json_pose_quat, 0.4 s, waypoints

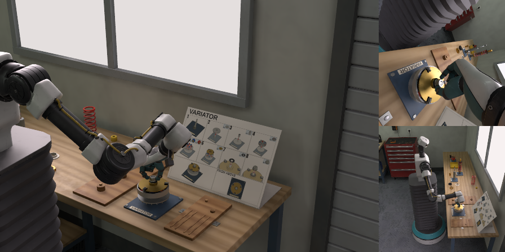R 371 -371 117, 29 10 -95, -32 95 0, 12, tips 15 28 124, 15 68 125, 7 44 74, -10 40 66, -21 39 60. Base. Camera -1043 -1230 1028, 82 41 -40, 45 -89 0
{"arm": {"position": [0.371, -0.371, 0.117], "rotation": [0.155, -0.162, 0.974, 0.028], "gripper": 0.012, "thumb": [0.015, 0.028, 0.124], "index": [0.015, 0.068, 0.125], "middle": [0.007, 0.044, 0.074], "ring": [-0.010, 0.040, 0.066], "little": [-0.021, 0.039, 0.060]}, "base": [0.000, 0.000, 0.000]}

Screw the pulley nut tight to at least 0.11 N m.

{"arm": {"position": [0.371, -0.371, 0.116], "rotation": [0.156, -0.103, 0.982, 0.018], "gripper": 0.010, "index": [0.015, 0.063, 0.126], "middle": [0.006, 0.044, 0.074]}}
